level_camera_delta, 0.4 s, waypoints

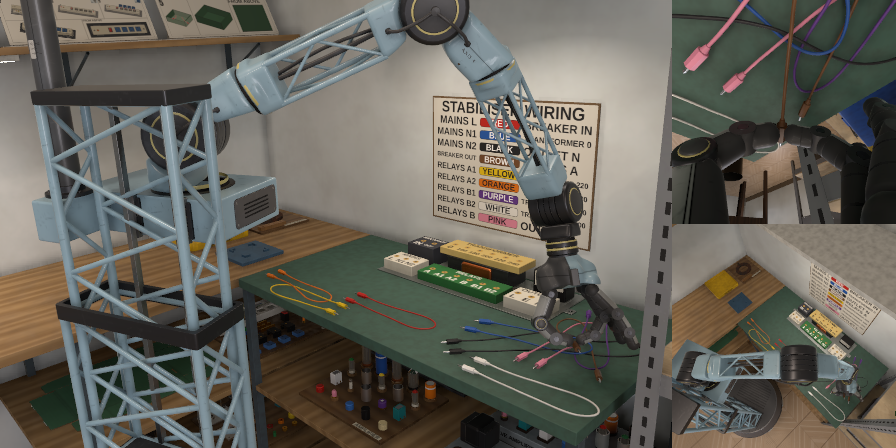R 445 601 1100, 9 94 -31, 99 -11 -5, 4, tips 0 -17 158, 30 96 176, 0 10 160, -30 96 176. Camera 1505, -1 29 96, 100 5 0

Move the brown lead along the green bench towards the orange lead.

R505417550504505497496t500510494i500498501m500485491r500498501
